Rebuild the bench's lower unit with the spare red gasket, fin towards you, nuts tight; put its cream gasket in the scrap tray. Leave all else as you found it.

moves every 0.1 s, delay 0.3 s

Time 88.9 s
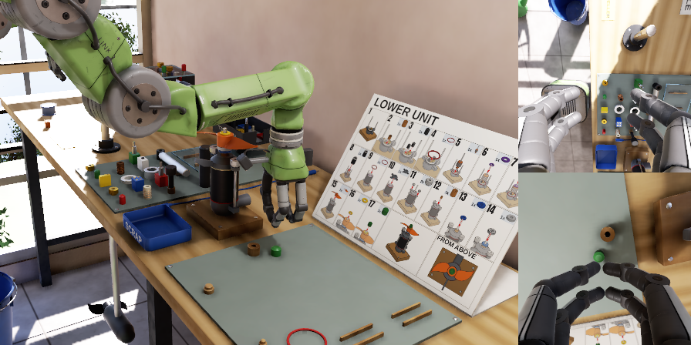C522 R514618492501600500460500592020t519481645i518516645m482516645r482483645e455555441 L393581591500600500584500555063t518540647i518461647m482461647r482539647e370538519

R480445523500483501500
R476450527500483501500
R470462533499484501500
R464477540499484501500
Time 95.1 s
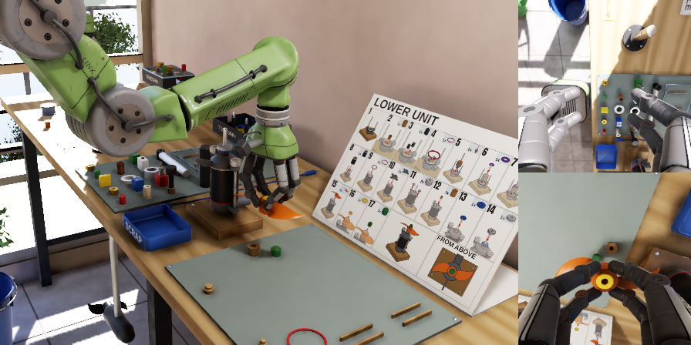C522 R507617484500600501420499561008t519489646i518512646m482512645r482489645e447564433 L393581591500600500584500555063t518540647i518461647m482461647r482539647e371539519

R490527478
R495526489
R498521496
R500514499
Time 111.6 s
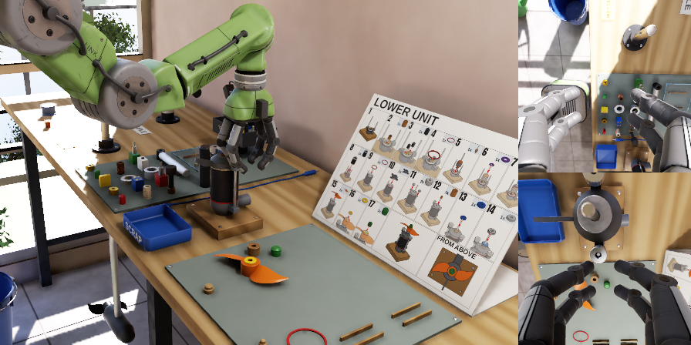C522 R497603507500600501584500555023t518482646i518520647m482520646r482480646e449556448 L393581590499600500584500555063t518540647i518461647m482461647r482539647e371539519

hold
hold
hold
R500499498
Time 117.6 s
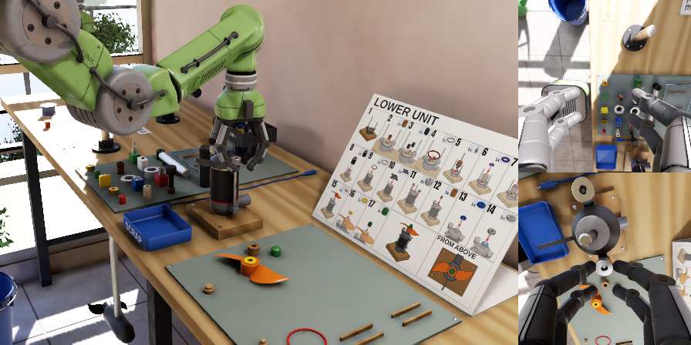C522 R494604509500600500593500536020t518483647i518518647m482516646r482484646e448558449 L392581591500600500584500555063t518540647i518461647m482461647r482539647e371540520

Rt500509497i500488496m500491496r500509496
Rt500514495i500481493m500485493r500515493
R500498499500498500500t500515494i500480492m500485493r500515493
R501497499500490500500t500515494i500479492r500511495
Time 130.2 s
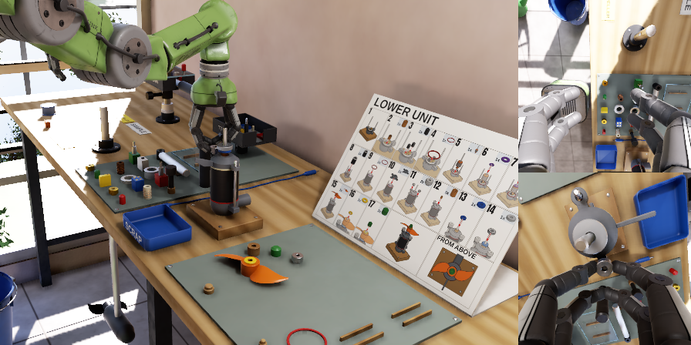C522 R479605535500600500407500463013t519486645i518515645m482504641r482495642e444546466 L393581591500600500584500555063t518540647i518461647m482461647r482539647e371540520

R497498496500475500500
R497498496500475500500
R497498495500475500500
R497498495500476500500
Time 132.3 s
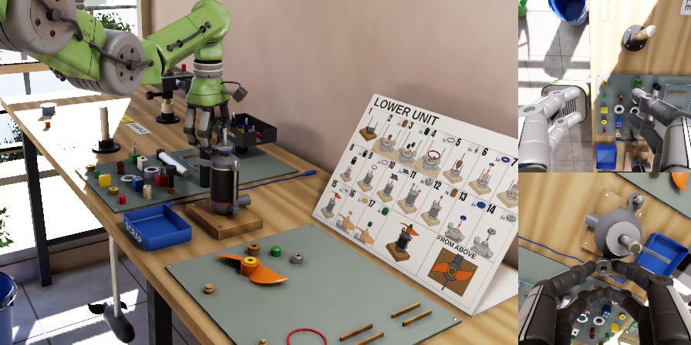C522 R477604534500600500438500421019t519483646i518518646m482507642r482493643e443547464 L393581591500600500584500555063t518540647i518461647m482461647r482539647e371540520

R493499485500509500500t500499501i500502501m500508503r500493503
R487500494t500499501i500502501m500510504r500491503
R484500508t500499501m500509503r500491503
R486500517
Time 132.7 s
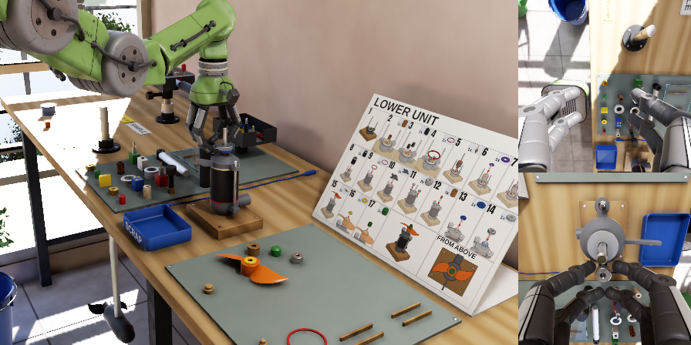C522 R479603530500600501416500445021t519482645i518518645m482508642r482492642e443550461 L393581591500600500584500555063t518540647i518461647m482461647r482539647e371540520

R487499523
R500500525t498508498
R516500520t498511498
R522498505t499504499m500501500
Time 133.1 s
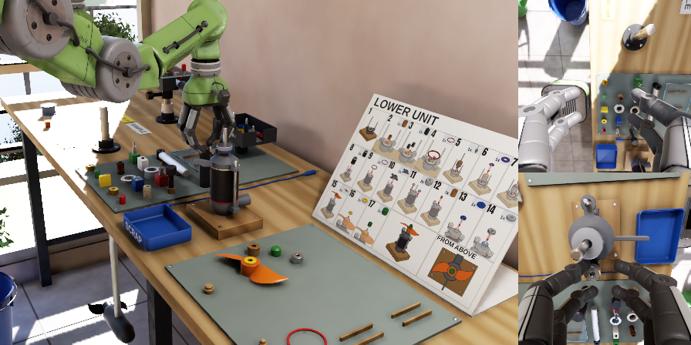C522 R475603534500600500416500446032t520472648i518520646m482518646r482482646e442547465 L393581590499600501584500555063t518540647i518461647m482461647r482539647e371540520

R519498488t499500500m500502500r500499500
R515499477t500498501m500502501r500498501
R513500473
R498499474i500489498
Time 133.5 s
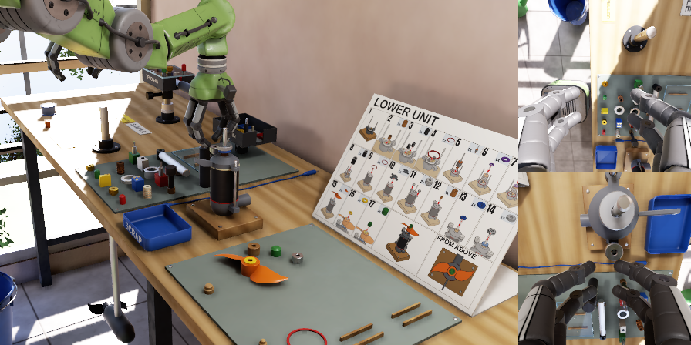C522 R480603540499600500416499446027t518482646i518524647m482519646r482482646e446541469 L392581592500600500584500555063t518540647i518461647m482461647r482539647e370540520

R480499480i500491498
R474501494i500497500
R478499510i500501500
R483500517
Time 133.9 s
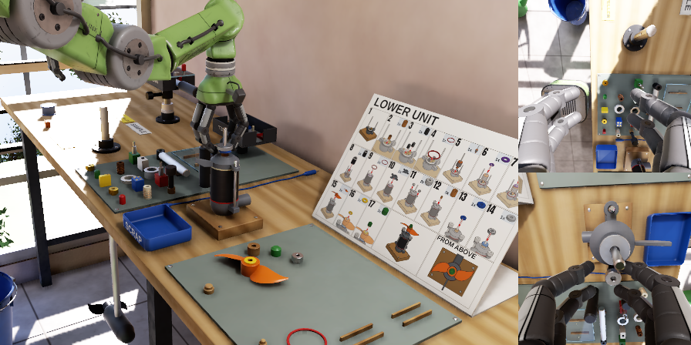C522 R481603530500600501416500446025t518480647i518521646m482520647r482480647e444549461 L393581590499600500584500555063t518540647i518461647m482461647r482539647e371540520

R487499522t499503499
R501500522t498510497
R518499518t499510497
R524497504t500503499
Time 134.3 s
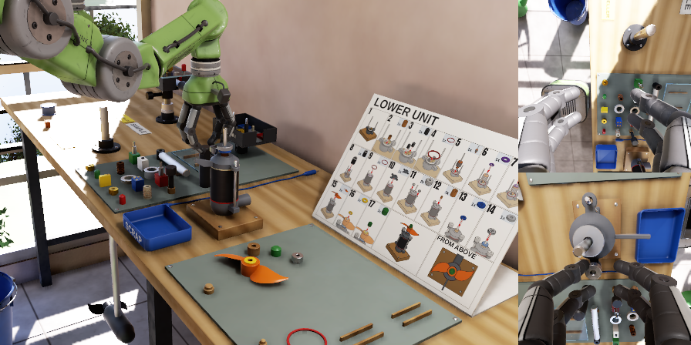C522 R474603535500600500416500446032t519472648i518520646m482520647r482480647e442547465 L393581591499600500584500555063t518540647i518461647m482461647r482539647e371540520

R519498488t500499500
R514499479
R512500474i500494499
R497500475t500499501i500488498
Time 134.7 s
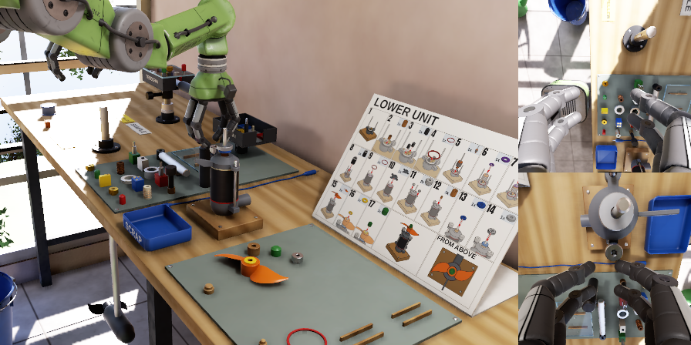C522 R480603539499600500416499446029t518481646i518526647m482520647r482480647e446541469 L392581591500600500584500555063t518540647i518461647m482461647r482539647e370540520

R480500480i500490499
R474500494i500497500
R478498509i500501500
R484499517
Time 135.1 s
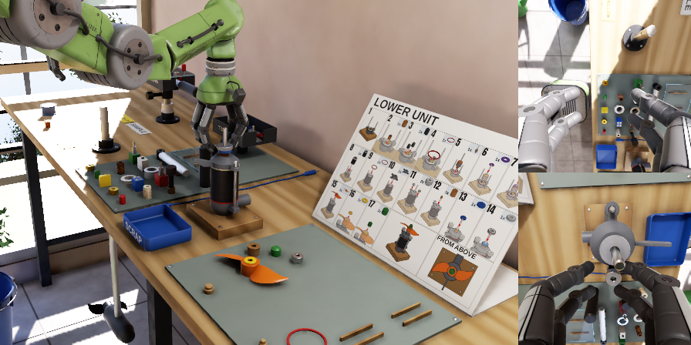C522 R481603530500600501416500446025t518479647i518521646m482520647r482480647e444549461 L393581590499600500584500555063t518540647i518461647m482461647r482539647e371540520

R488499522t499504499
R502500522t499511497
R518499518t499511497
R523497504t500503499
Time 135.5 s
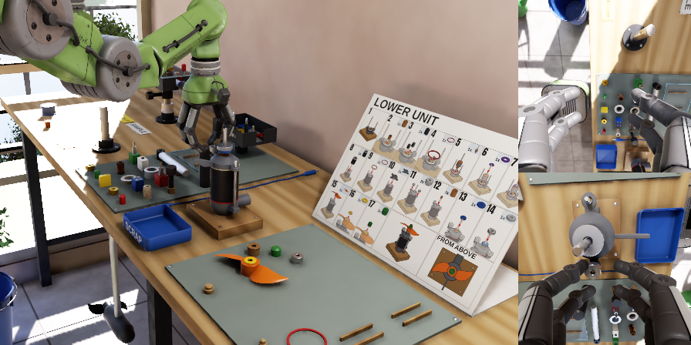C522 R475603534501600500416501446033t519471649i518520646m482520647r482480647e442547465 L393581591499600500584500555063t518540647i518461647m482461647r482539647e371540520

R519498488t500499500
R515499478
R513500475t500498501
R502500482i500488498
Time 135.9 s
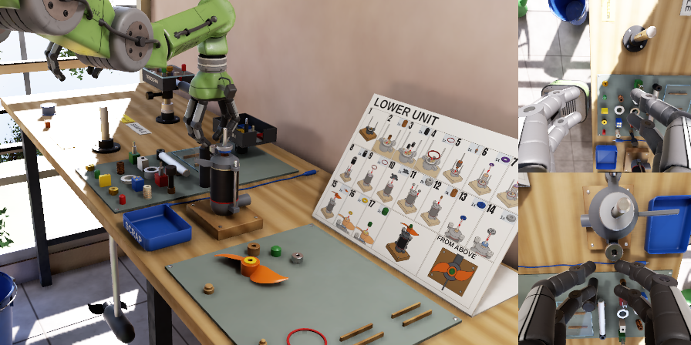C522 R480603539499600500416499445029t518481646i518526648m482520647r482480647e446540469 L392581591500600500584500555063t518540647i518461647m482461647r482539647e370540520

R490500491i500490498
R488500497i500497500
hold
R497499499i500502500
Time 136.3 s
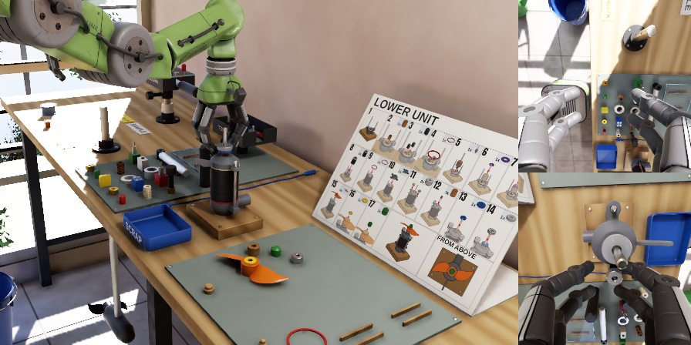C522 R482603532500600501416500446025t518479647i518520646m482520647r482480647e445546463 L393581590499600500584500555063t518540647i518461647m482461647r482539647e371540520

hold
R499499496
R496499490
R491500487
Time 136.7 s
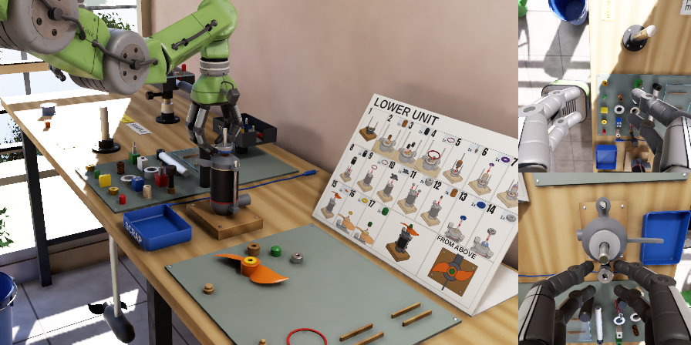C522 R480603532500600500416500445024t518479647i518520646m482520647r482480647e444547463 L392581591500600500584500555063t518540647i518461647m482461647r482539647e371540520

R487500496
R485499508
R486499517
R488499522
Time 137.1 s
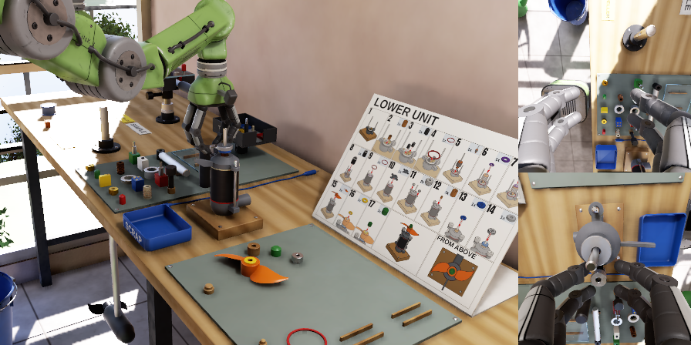C522 R478603529500600501416501445026t518478647i518520646m482520647r482480647e442550460 L393581591500600500584500555063t518540647i518461647m482461647r482539647e371540520

R501500523t498509498
R517499519t499511497
R523497505t500504499
R519498489t500499500
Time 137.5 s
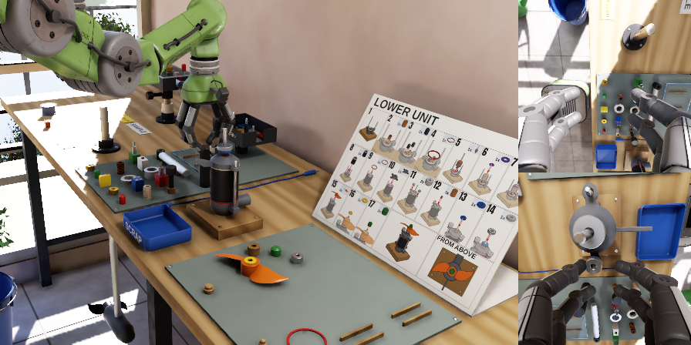C522 R475604537500600500416500445027t519477647i518520646m482520647r482480647e443545467 L393581591499600500584500555063t518540647i518461647m482461647r482539647e371540520

R515500478
R513500473
R498500474i500488498
R480499480
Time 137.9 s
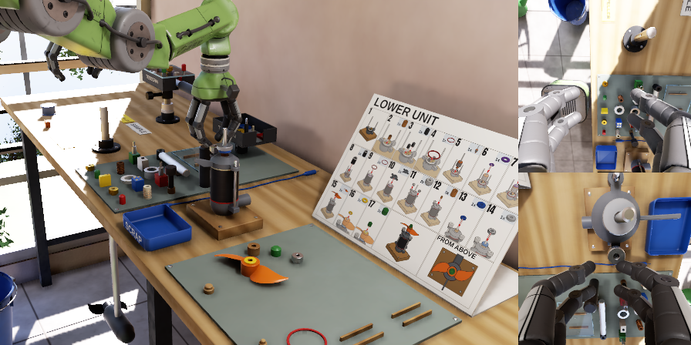C522 R481603537499600500416500446034t518480646i518530648m482520647r482480647e447542467 L392581591500600500584500555063t518540647i518461647m482461647r482539647e370540519

R474500494i500498500
R478499510
R483500518i500501501
R488499522i500501500
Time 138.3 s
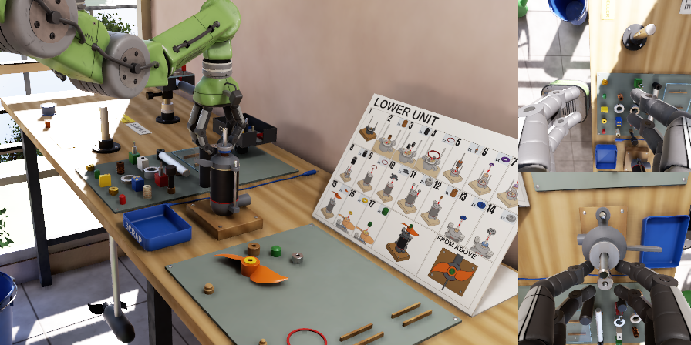C522 R479603529500600501416501446025t518478647i518519646m482520647r482480647e442550460 L393581590499600500584500555063t518540647i518461647m482461647r482539647e371540520

R502500522t498510498
R518499518t499510498
R523497504t500503499
R519498488t500499500
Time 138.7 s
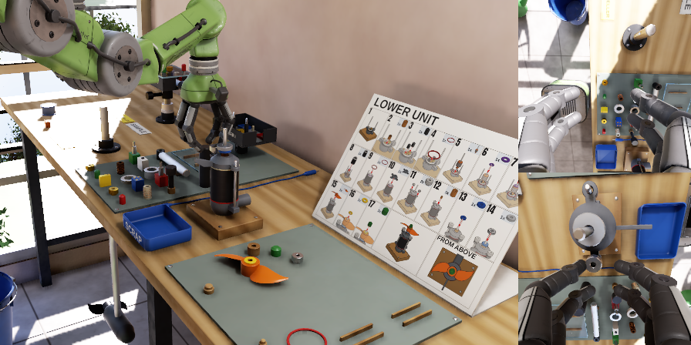C522 R475603537500600500416500445026t518478647i518520646m482520647r482480647e443544467 L393581591499600500584500555063t518540647i518461647m482461647r482539647e371540520

R515499478
R513500473i500494499
R497500474i500488498
R480500480i500491499
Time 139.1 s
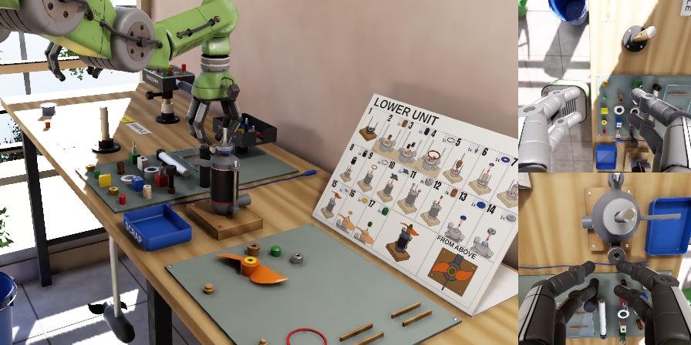C522 R481603537499600500416500446035t518480646i518531648m482520647r482480647e447542467 L392581591500600500584500555063t518540647i518461647m482461647r482539647e370540519

R474500494i500498500
R478498509
R484499517i500502500
R488499522
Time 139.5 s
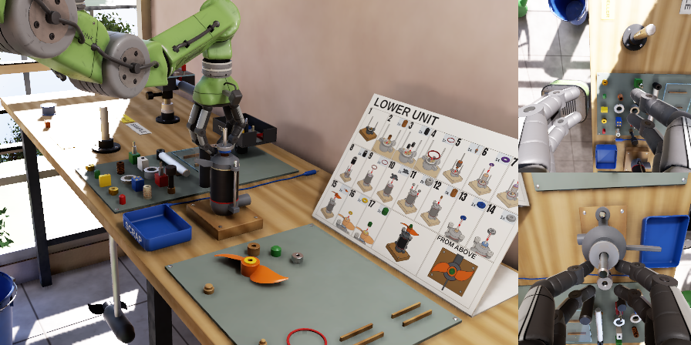C522 R478603529500600501416501446024t518479646i518519647m482520647r482480647e442550460 L393581590499600500584500555063t518540647i518461647m482461647r482539647e371540520

R501500523t498509499i500501500
R517499518t499510498
R523497504t500504499
R520498488t501500500
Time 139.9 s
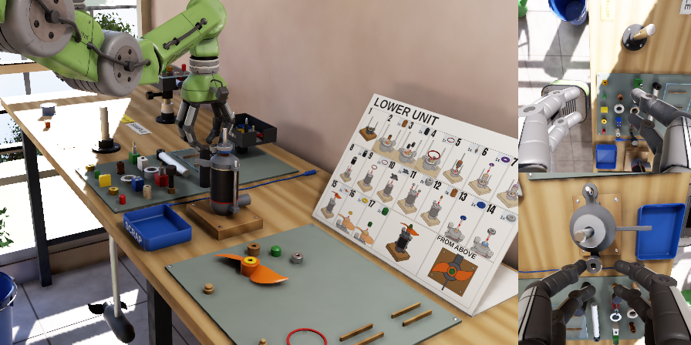C522 R474603536500600500416500446030t519475647i518521647m482520647r482480647e443544467 L393581591499600500584500555063t518540647i518461647m482461647r482539647e371540520

R515500478t500498500
R513500475500501499500i500493499
R502501483500508500500t500499500i500487498
R491501494500515500500
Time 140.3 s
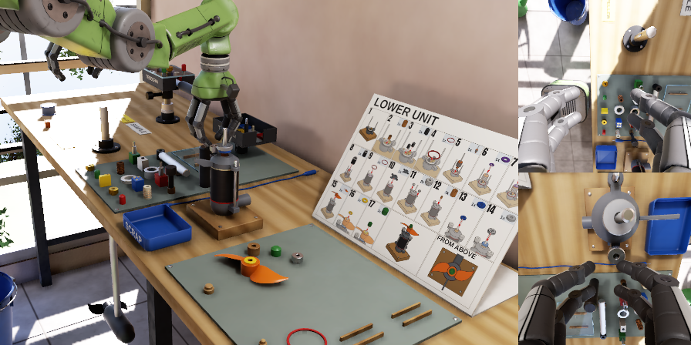C522 R481602538499600500416499446033t519481646i518530648m482520647r482480647e447542467 L392581591500600500584500555063t518540647i518461647m482461647r482539647e370540519

R487501504500519500500i500498499
R490500509500519500500i500501500
R495499507500513500500i500502500
hold
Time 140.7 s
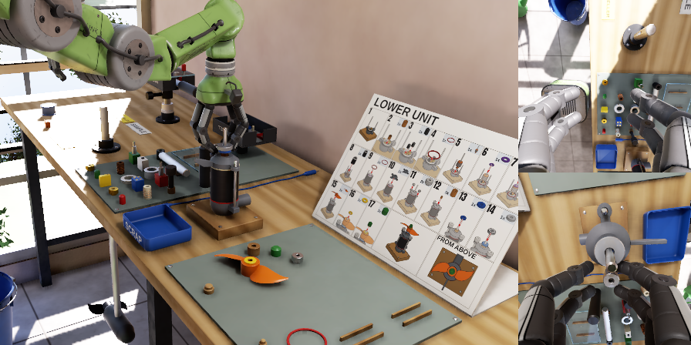C522 R482603532500600500409500458023t518479646i518519646m482520647r482480647e445546464 L393581590499600500584500555063t518540647i518461647m482461647r482539647e371540520

R500499498
hold
hold
hold
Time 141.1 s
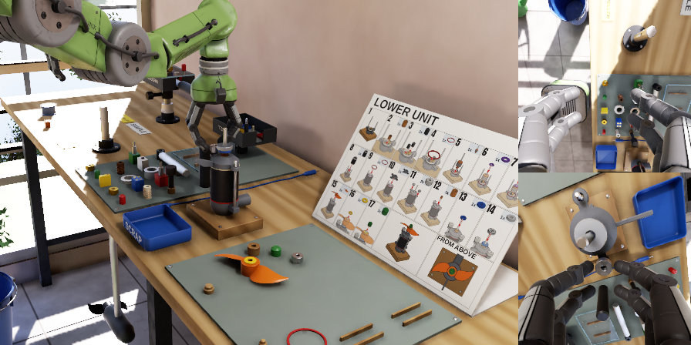C522 R479603535500600500404500473025t518479646i518520646m482520647r482480647e445545466 L392581591500600500584500555063t518540647i518461647m482461647r482539647e371540520

hold
R499500499
hold
hold
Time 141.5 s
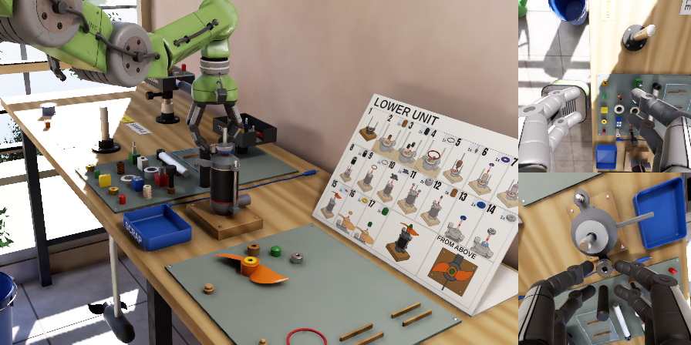C522 R480603535500600500404500472025t518479646i518520646m482520647r482480647e445544466 L393581591500600500584500555063t518540647i518461647m482461647r482539647e371540520

hold
R499500499t500505500i500496500m500495500r500506500
Rt500509500
R499500499t500505500i500496500m500495500r500506500
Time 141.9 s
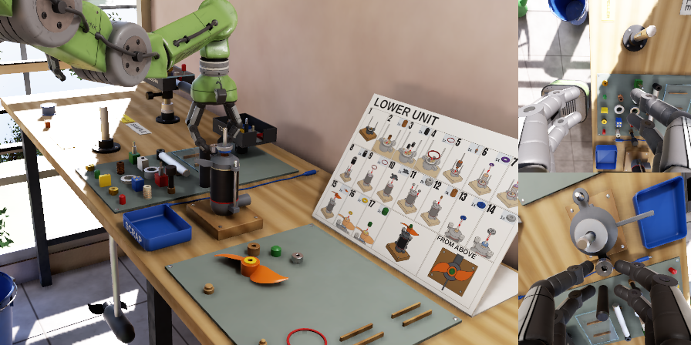C522 R480603535500600500404500472025t518479646i518520646m482520647r482480647e445544466 L393581591500600500584500555063t518540647i518461647m482461647r482539647e371540520

Rt500499500i500501500m500495500r500505500
R499500498t500504498i500495498m500496498r500505498
Rt500510496i500487495m500490495r500511495
Rt500515494i500480492m500484492r500516491
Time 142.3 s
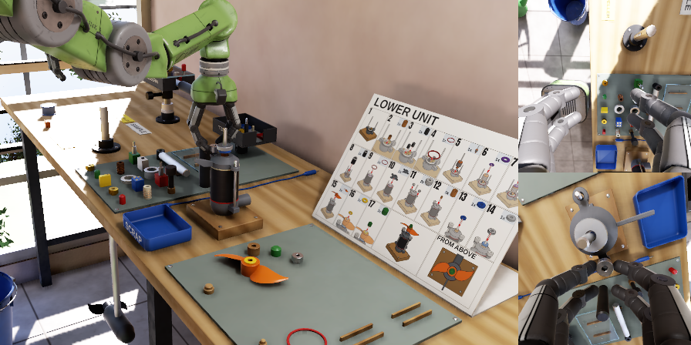C522 R479604535500600500404500472020t519483647i518519647m482514647r482486647e445544466 L393581591500600500584500555063t518540647i518461647m482461647r482539647e371540520

Rt500515494i500480492m500486493r500514493
R499498498m500490495
R499497498500498500500m500490496r500510496
R498497498500489500500
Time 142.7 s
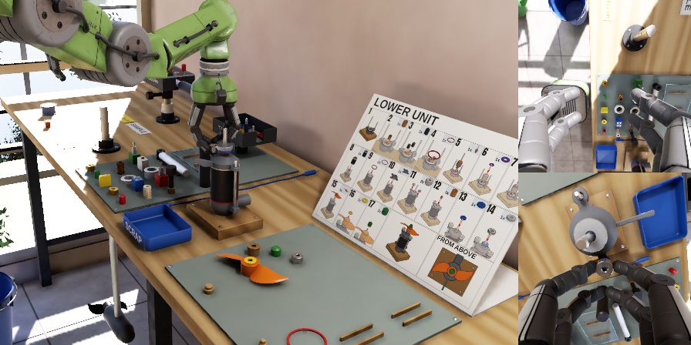C522 R479604535500600500404500472016t519485646i518517646m482506643r482495643e445544466 L393581591500600500584500555063t518540647i518461647m482461647r482539647e371540520

R496498497500479500500
R495498497500474500500
R496498496500472500500
R496498496501472500500e498505497
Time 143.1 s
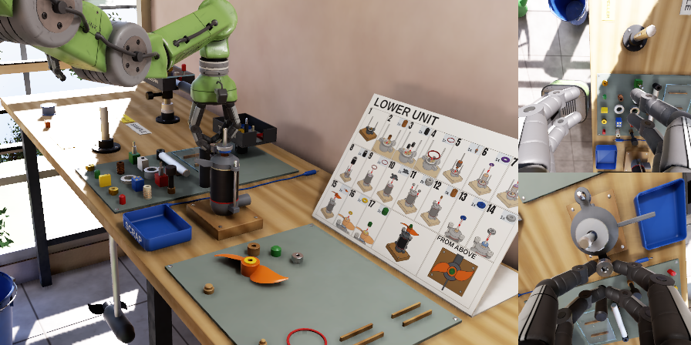C522 R479603535500600500409500458016t518485646i518517646m482506643r482495643e445545466 L393581591500600500584500555063t518540647i518461647m482461647r482539647e371540520

R497497495501474499500e498505497
R498491496500484499500e499501499
R499485498500494500500e501496502
R499488499t500510496i500487495m500496498r500504498e502496502
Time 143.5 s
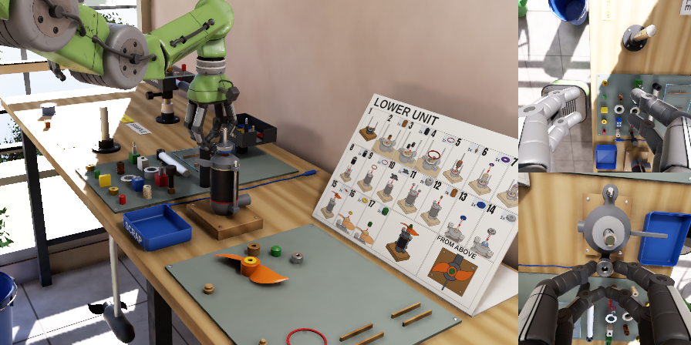C522 R477603534500600501429500430016t518485646i518517646m482506643r482495643e443547464 L393581591500600500584500555063t518540647i518461647m482461647r482539647e371540520

Rt500506498i500492498m500501500r500499500e502497502
hold
hold
Rm500499500r500501500
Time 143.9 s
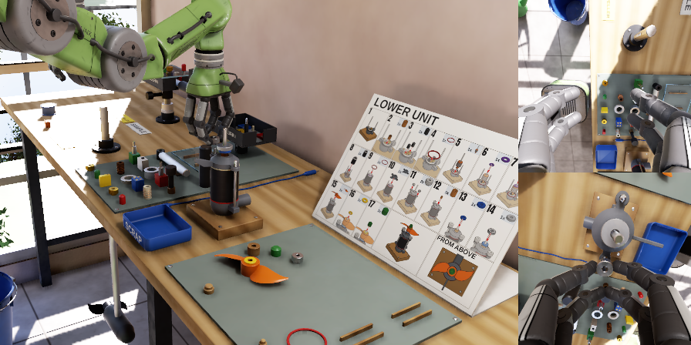C522 R477599534500600501436500423017t518485646i518517646m482507643r482494643e444546464 L393581591500600500584500555063t518540647i518461647m482461647r482539647e371540520

R500496497
R502483494500501500500i500489496r500502499
R507468490t500507497m500498499
R516460480500503500500t500508497i500488495m500497498r500503498
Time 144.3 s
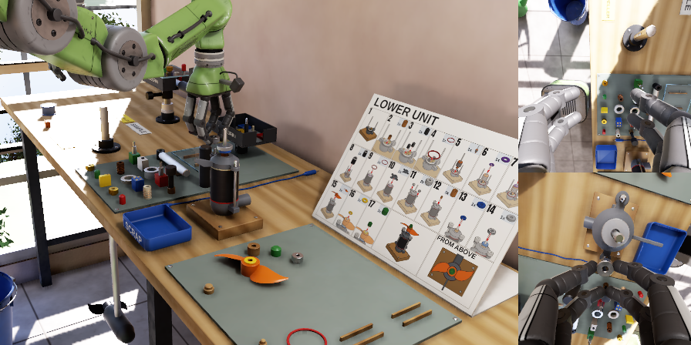C522 R477599534500600500436500423017t518485646i518518647m482508644r482493644e444546464 L393581591500600500584500555063t518540647i518461647m482461647r482539647e371540520

R525465468499504500500t500510497i500486495m500495498r500505498
R533485459499505500500t500511496i500484494m500493497r500507497
R536508455500505500500t500512495i500483493m500492496r500508496
R537526454500505500500t500514494i500481492m500490495r500510495
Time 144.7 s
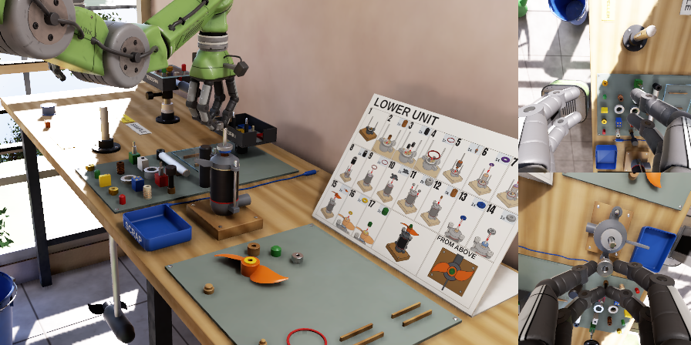C522 R483585527500600501433501426017t518485646i518517646m482507643r482494643e447544461 L392581591500600500584500555063t518540647i518461647m482461647r482539647e371540520

R535533456499505500500t500511495i500484494m500493497r500507497
R533536458499506500500t500507498i500490497m500499500r500501500
R533536459500506500500t500506498i500491497m500500501r500500501
R533536459500506500500t500507497i500489496m500498499r500502499
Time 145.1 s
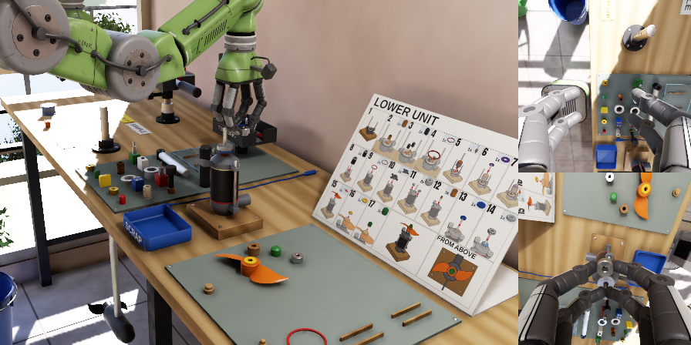C522 R499593509500600500428500431016t518485646i518517646m482506643r482495643e451550451 L393581591500600500584500555063t518540647i518461647m482461647r482539647e371540520

R533536459500506499500t500509496i500487495m500495498r500505498
R532537459500506499500t500511496i500485495m500493497r500507497
R532537459500506499500t500512495i500483493m500492496r500508496
R533536459500505499500t500513494i500481492m500490495r500510495
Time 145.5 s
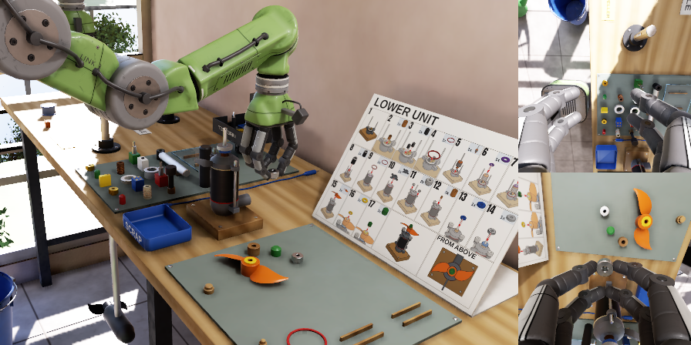C522 R511607495499600500423499436017t518485647i518517646m482507644r482494644e456555442 L393581591500600500584500555063t518540647i518461647m482461647r482539647e371540520

R532537461500504499500t500513494i500480492
R528540466500504499500
R522540472
R513531483
